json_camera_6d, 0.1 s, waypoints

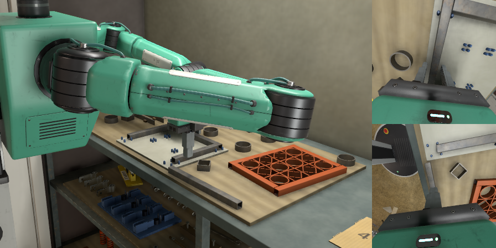R 5 79 1199, -1 95 32, 77 -20 61, 0. L 24 27 1506, -1 94 33, -78 20 -60, 36. Base. Camera 1422, 1 -94 -33
{"right": {"position": [0.005, 0.079, 1.199], "rotation": [-0.643, -0.256, 0.722, 0.766, -0.197, 0.612], "gripper": 0.000}, "left": {"position": [0.024, 0.027, 1.506], "rotation": [0.631, 0.263, -0.730, -0.776, 0.202, -0.598], "gripper": 0.036}, "base": [0.000, 0.000, 0.000]}

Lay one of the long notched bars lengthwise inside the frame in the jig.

{"right": {"position": [0.007, 0.082, 1.195], "rotation": [-0.642, -0.260, 0.721, 0.766, -0.203, 0.609], "gripper": 0.000}, "left": {"position": [0.024, 0.027, 1.506], "rotation": [0.628, 0.264, -0.732, -0.779, 0.205, -0.593], "gripper": 0.036}, "base": [0.000, 0.000, 0.000]}
